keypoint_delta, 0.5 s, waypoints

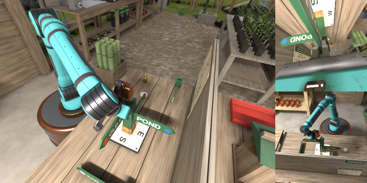R -39 477 386, 24 82 52, -91 0 42, 8. Camera 712, 3 68 74, 100 -5 0

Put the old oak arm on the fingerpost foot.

R500512501529501487471501514
